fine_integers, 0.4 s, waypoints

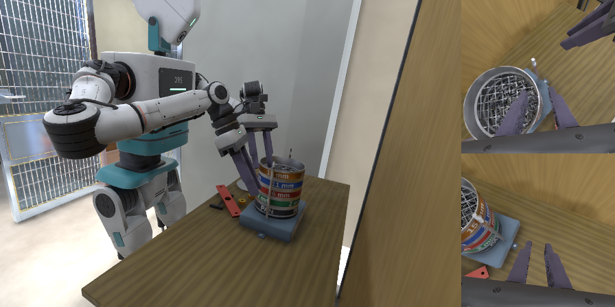R 521 -190 958, 50 5 -87, 11 -99 1, 26. L 500 -35 972, 35 -36 -87, -72 -69 -1, 42. Base. Camera 657 -741 1224, -34 89 -30, 92 38 7
52090,-19043,95771,-30096,-1657,-8021,2571,50046,-3498,97236,26274,-11261,7048,4170,0,0,0

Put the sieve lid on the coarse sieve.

52067,-18958,95763,-30096,-1657,-8020,2571,48911,-1278,101085,26249,-11164,7042,4170,-25,1,-1
